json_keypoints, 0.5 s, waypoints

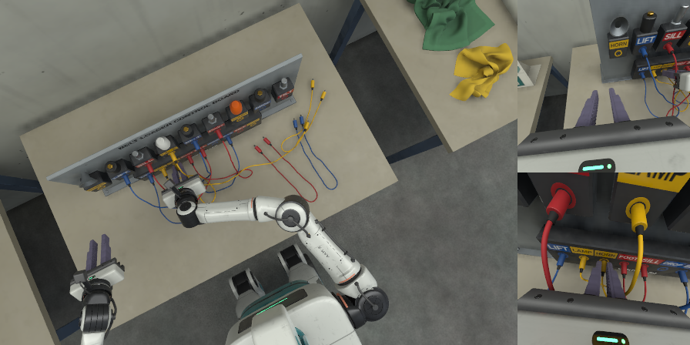R 659 90 89, 69 -1 -72, -1 -100 0, 12. L 533 372 240, 71 0 -70, -1 -100 0, 26. Base. Camera 390 -86 1284, 10 -6 -99, -46 -89 0
{"right": {"points": [575.7, 91.5, 175.9, 659.1, 106.5, 89.5, 658.7, 74.5, 89.5]}, "left": {"points": [447.8, 372.3, 324.7, 532.8, 348.6, 240.2, 533.1, 395.1, 240.2]}, "base": [0.0, 0.0, 0.000]}

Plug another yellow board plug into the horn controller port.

{"right": {"points": [575.3, 90.1, 174.9, 660.2, 99.9, 90.0, 660.0, 79.4, 90.0]}, "left": {"points": [449.7, 372.8, 323.5, 534.6, 349.0, 238.7, 534.9, 395.4, 238.8]}, "base": [0.4, 0.1, 0.000]}
